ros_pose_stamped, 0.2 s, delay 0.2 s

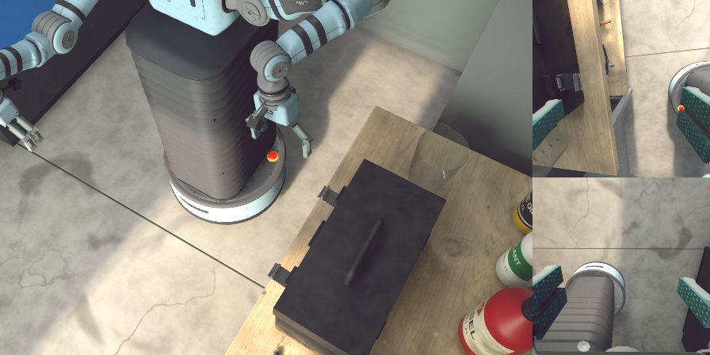R 553 -212 76, 0 0 -100, 0 -100 0, 120. L 302 426 206, 11 21 -97, -10 -97 -22, 120. Camera 840 708 1206, -39 -24 -89, -51 86 0
right_pose: {position: {x: 0.5527, y: -0.2116, z: 0.0762}, orientation: {x: 1.000, y: 0.000, z: 0.000, w: 0.001}}
right_gripper: {position: 0.1200}
left_pose: {position: {x: 0.3021, y: 0.4263, z: 0.2058}, orientation: {x: -0.991, y: 0.056, z: -0.048, w: 0.109}}
left_gripper: {position: 0.1200}

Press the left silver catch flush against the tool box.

right_pose: {position: {x: 0.5525, y: -0.2121, z: 0.0758}, orientation: {x: 1.000, y: 0.000, z: 0.000, w: 0.000}}
left_pose: {position: {x: 0.3100, y: 0.4940, z: 0.1847}, orientation: {x: -0.967, y: 0.022, z: -0.003, w: 0.252}}
